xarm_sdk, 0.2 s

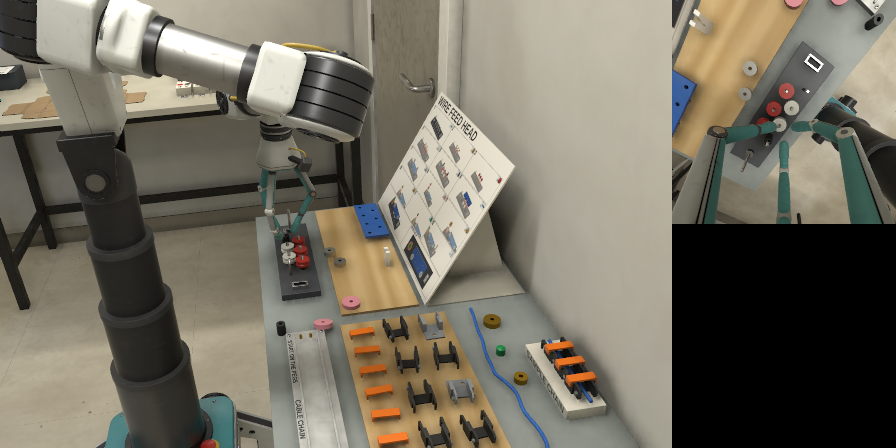R 310 39 81, -3 2 -100, -100 -8 3, 27, tips 0 -20 199, 17 10 199, -17 10 200. Camera 279 -1098 715, 11 87 -49, 99 -15 -5
arm.set_servo_cartesian([310.3, 39.1, 80.6, 178.3, 1.4, -85.6])
arm.set_gripper_position(130)
arm.move_thumb(0.0, -19.8, 199.2)
arm.move_index(16.6, 9.9, 199.5)
arm.move_middle(-17.4, 10.1, 200.0)

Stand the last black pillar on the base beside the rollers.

arm.set_servo_cartesian([301.7, -27.6, 82.7, 178.4, 0.7, -87.0])
arm.move_index(15.9, 9.3, 199.4)
arm.move_middle(-17.4, 10.3, 200.0)
